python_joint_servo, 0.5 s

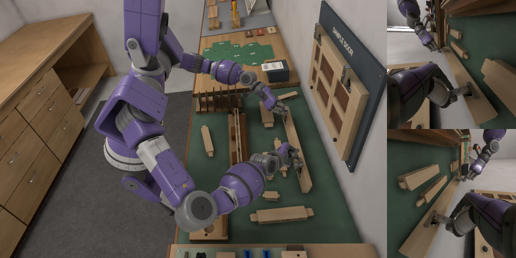R joints 63 48 -70 101 37 -19 -44, 554 -98 91, 80 1 -60, -1 100 0, 2, tips 16 36 123, 15 62 125, 7 45 63, -11 43 56. L joints 41 53 -39 98 82 -25 -99, 550 205 94, 81 0 -59, -1 100 0, 2, tips 16 -36 123, 15 -62 126, 6 -45 63, -10 -43 56. Torso joints 469. Base. Camera 352 -750 908, -18 72 -67, 98 8 -19
right.servo_j([1.102, 0.835, -1.225, 1.761, 0.639, -0.323, -0.764])
right.gripper.move(0.002)
right.move_thumb(0.016, 0.036, 0.123)
right.move_index(0.015, 0.062, 0.125)
right.move_middle(0.007, 0.045, 0.063)
right.move_ring(-0.011, 0.043, 0.056)
left.servo_j([0.723, 0.917, -0.678, 1.714, 1.427, -0.432, -1.723])
left.gripper.move(0.002)
left.move_thumb(0.016, -0.036, 0.123)
left.move_index(0.015, -0.062, 0.126)
left.move_middle(0.006, -0.045, 0.063)
left.move_ring(-0.010, -0.043, 0.056)
torso.move(0.469)
base.move(0.000, 0.000, 0.000)

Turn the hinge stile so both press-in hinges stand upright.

right.servo_j([0.865, 0.802, -1.030, 1.784, 0.342, -0.246, -0.744])
right.gripper.move(0.000)
right.move_thumb(0.021, 0.078, 0.098)
right.move_index(0.025, 0.017, 0.096)
right.move_ring(-0.011, 0.043, 0.057)
left.servo_j([0.605, 0.912, -0.651, 1.735, 1.554, -0.251, -2.004])
left.gripper.move(0.000)
left.move_thumb(0.022, -0.077, 0.099)
left.move_index(0.026, -0.015, 0.095)
